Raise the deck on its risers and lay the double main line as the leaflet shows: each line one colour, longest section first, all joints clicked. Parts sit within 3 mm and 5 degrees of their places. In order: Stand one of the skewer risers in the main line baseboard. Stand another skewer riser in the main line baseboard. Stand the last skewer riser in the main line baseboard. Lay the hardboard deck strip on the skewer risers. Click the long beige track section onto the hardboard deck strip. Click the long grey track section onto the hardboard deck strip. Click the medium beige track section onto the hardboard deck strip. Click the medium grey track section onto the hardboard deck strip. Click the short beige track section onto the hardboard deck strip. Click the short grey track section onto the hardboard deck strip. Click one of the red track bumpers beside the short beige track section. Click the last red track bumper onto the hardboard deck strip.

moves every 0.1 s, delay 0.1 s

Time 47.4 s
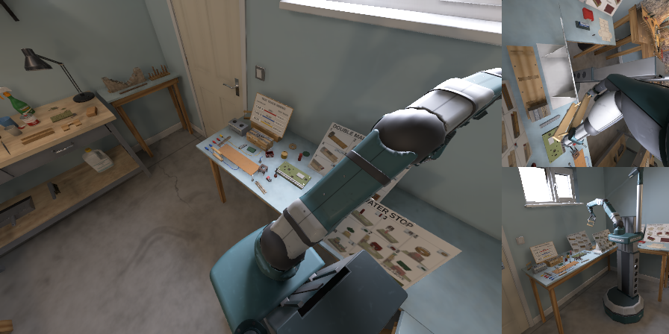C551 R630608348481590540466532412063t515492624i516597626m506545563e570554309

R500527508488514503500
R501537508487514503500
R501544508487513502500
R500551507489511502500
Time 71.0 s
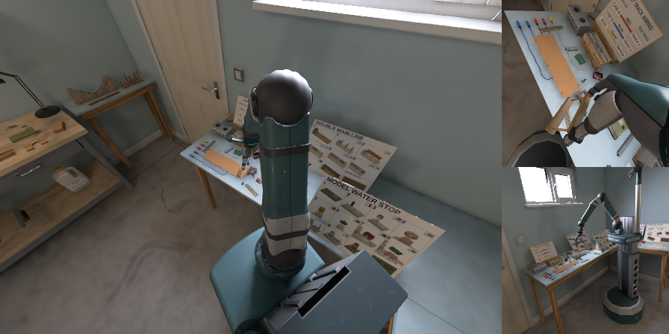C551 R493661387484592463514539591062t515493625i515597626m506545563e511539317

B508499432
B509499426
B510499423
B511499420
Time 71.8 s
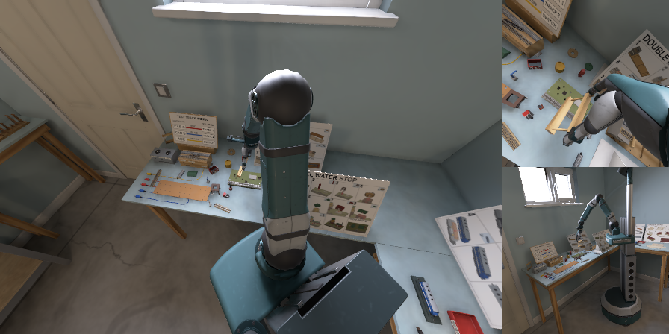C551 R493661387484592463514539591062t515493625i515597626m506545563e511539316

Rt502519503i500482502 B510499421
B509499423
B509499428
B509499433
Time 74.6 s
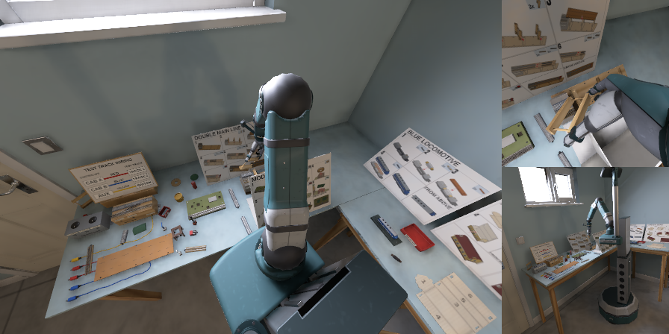C551 R503661392456580459559560554062t514493625i515597626m506545563e516545327

R512501505493518499500
R512502505493518498500
R512502504492517498500
R512501504492517498500
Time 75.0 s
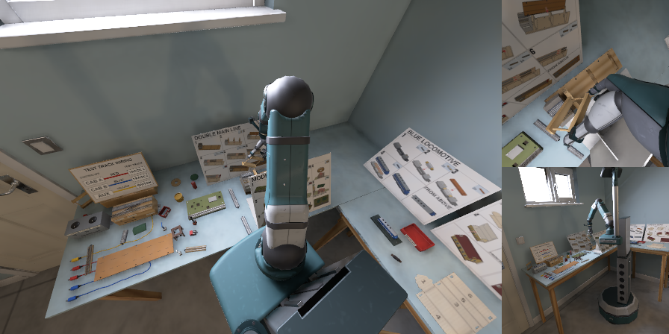C551 R508662394447576464571564530062t514493625i515597626m506545563e518548331

R512502504493517497500
R512502504493517497500
R511502503492517497500
R512502504492517496500
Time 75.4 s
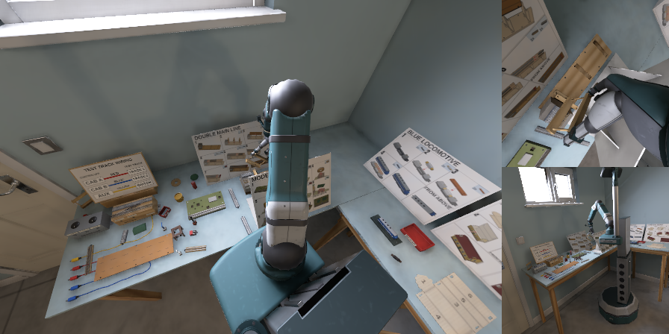C551 R513662396441575470578563503062t514493625i515597626m506545563e520551335

R512503504492517496500
R512503503492516496500
R512503503492516495500
R512503503492517495500
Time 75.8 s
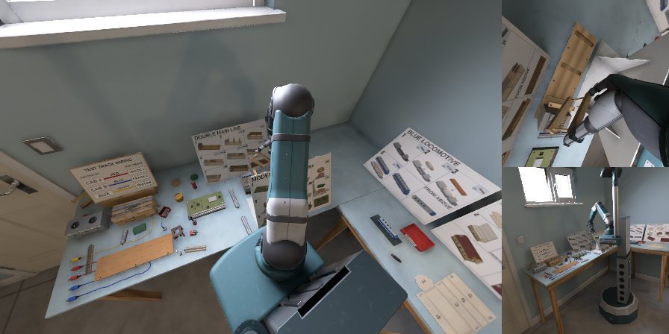C551 R519663398438575476578557476062t514493625i515597626m506545563e523556340

R512504503492516495500t502518503
R512504503492516494500
R512505503492516494500
R512505503492516494500
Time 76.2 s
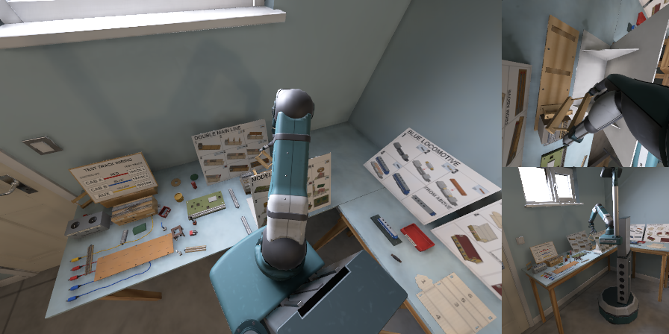C551 R524665399439577482573547451062t516493625i515597626m506545563e526561344

R512506503491515493500
R512507503491515493500
R513508503491515493500
R513510502491515492500
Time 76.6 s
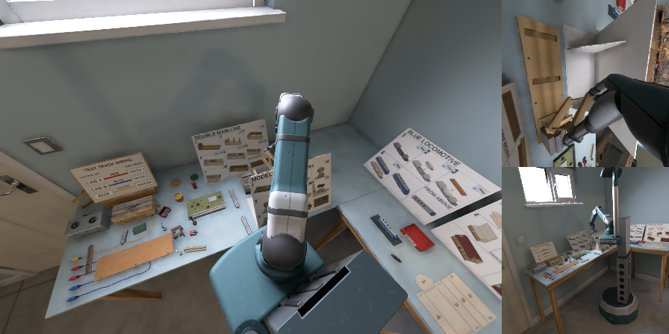C551 R530668401443581486563533430062t516493625i515597626m506545563e528568349

R513511502491515492500
R513514502491514492500
R513517502491514492500t499518503
R511520502492512492500
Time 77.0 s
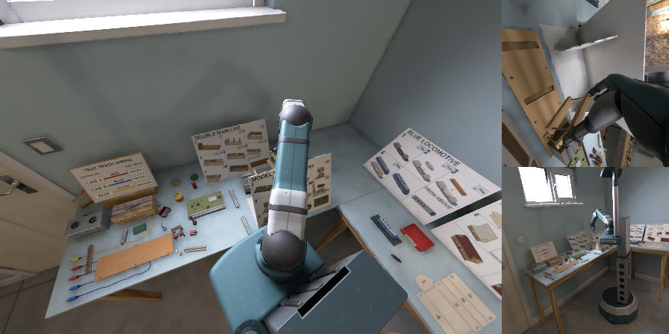C551 R536674401449585486549515414062t516493625i515597626m506545563e532577354

R509523502493510493500
R507525502494508494500
R506526501496506496500
R503522500498503498500
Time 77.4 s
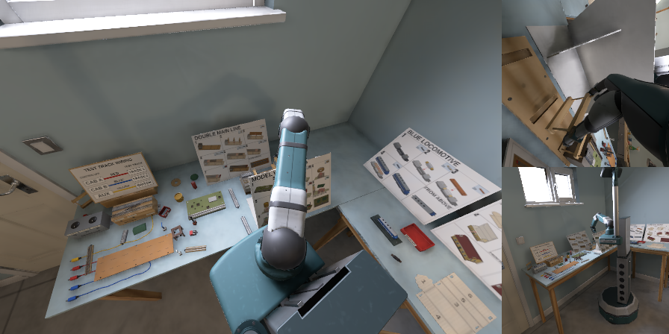C551 R540684402456588484537502407063t515493625i515597626m506545563e534590359

R501515500
R500508500
hold
hold
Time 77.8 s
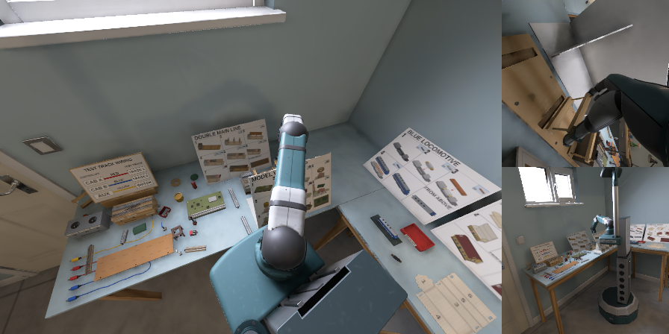C551 R541689402456588484535500406063t515493625i515597626m506545563e535596361

hold
R499504498504501498500
R499508496506502496500
R499506496505502497500
R500503499
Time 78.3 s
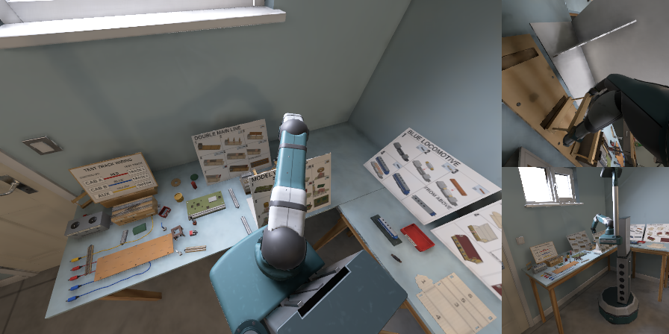C551 R540691401458590489534504406063t515493625i515597626m506545563e535593360

R501502501
R502502501500500501500
R503502500
R503502500
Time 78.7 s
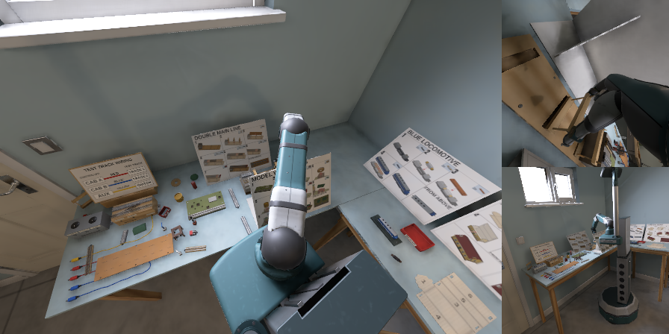C551 R541692401459591491533505406063t515493625i515597626m506545563e535592360

R502501501
R501501501499500501500
R502501500
R503501500
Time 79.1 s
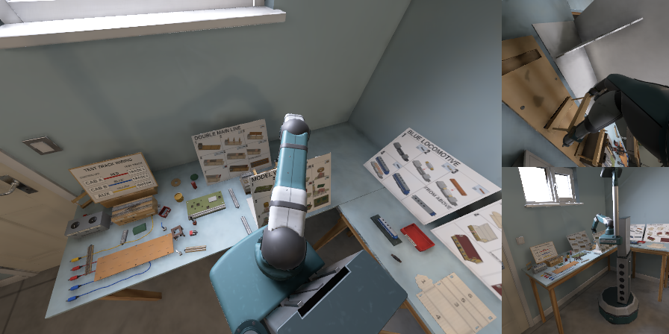C551 R542693402458590490533505406063t515493625i515597626m506545563e536594360

R502501500
R502501499500500501500
R501501499
R501502499
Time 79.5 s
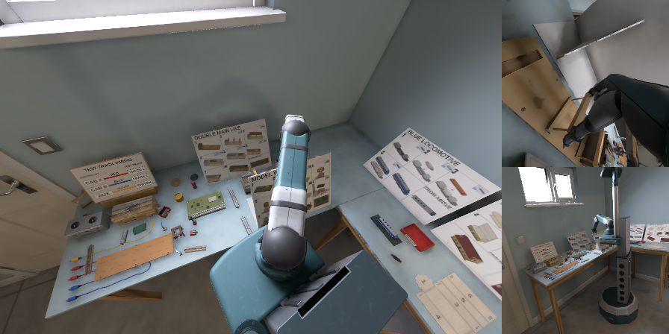C551 R543694402457590490533505406063t515493625i515597626m506545563e536594360

R500502500498500501500
R500502501496500501500
R500502503496500501500
R500503503496500501500
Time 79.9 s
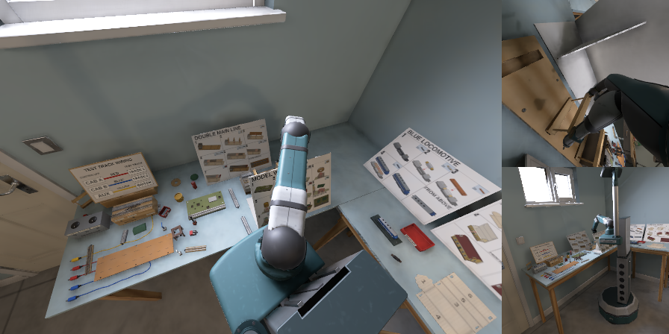C551 R543694402456589487534502406063t515492624i515596626m506545563e537599361

hold
hold
hold
R498500500500500499500
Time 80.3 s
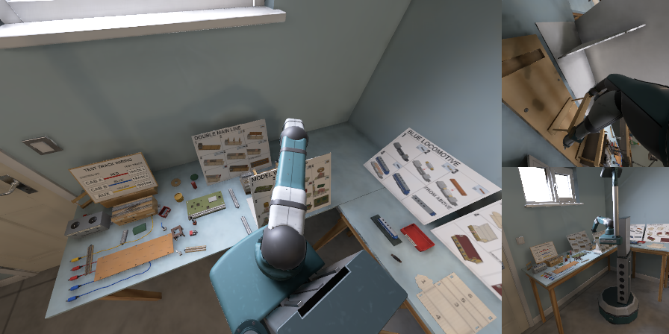C551 R543695402456588484534500406063t515492624i515596626m506545563e537602361

R497501499
R495501499500500499500
R495500498501500499500
R494500498501500499500t502519503
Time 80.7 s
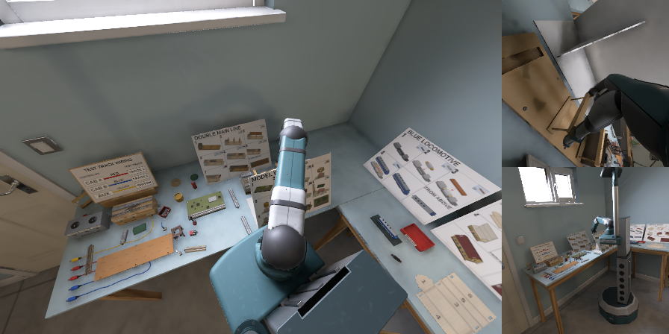C551 R542695402457589484534500406063t514492624i515596626m506545563e536601361

R494501498500500499500
R495501498500500499500
R497501498500500499500
R499501499
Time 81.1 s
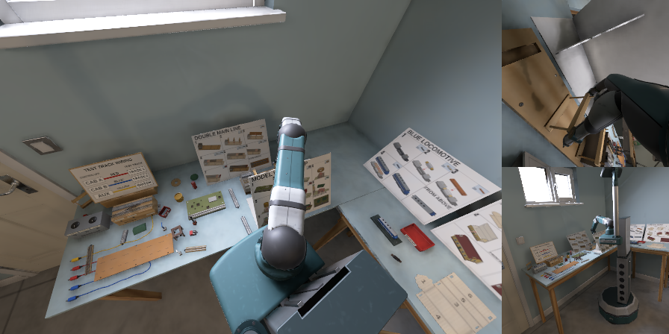C551 R539695401458590485534500406062t515493624i515596626m506545563e534599361

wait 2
Rt501509502i500491502
Rt500499500i500499500
Rt500498499i500502500
Rt500497499i500503500
Rt500497499i500506498m500499503
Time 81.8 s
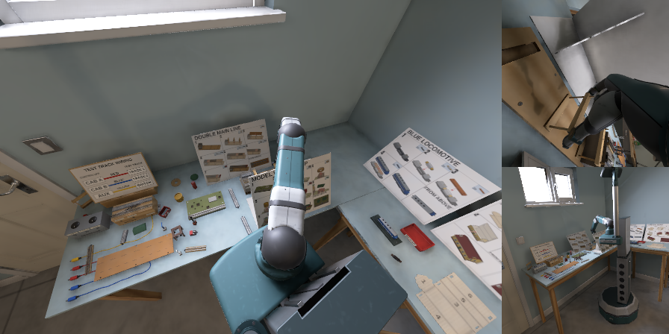C551 R539696401459590485534500406067t515490624i515601625m506545563e534599361

Ri500506498m500499506
hold
Ri501505498m500500506
Ri500502499m500500505
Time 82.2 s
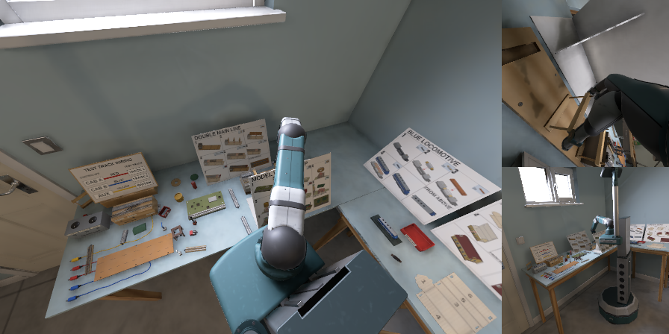C551 R539696401459590485534500406071t515488623i515606624m506544569e534599361

Ri501500500m500500505
Ri500501500
Ri500502499
hold
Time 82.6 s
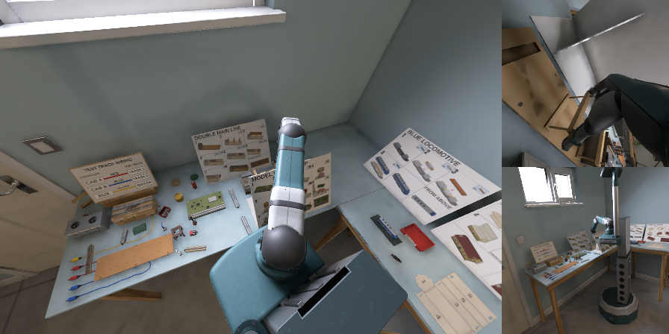C551 R539696401458590485534500406071t515488623i516604624m506544574e534599361

hold
hold
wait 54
R500496500
R500491500
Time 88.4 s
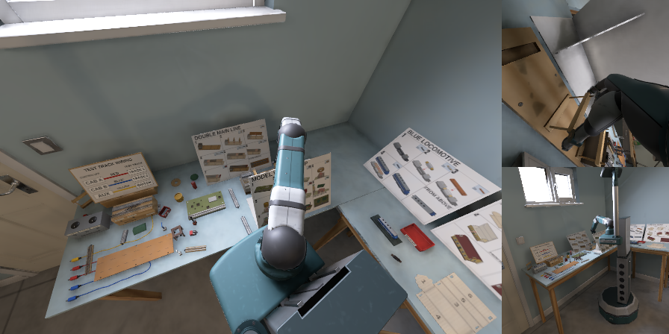C551 R539696401458590485534500406072t515488623i515606623m506544574e534599361

R500487500
R500484500
R499481500501499501500
R499478501503497502500
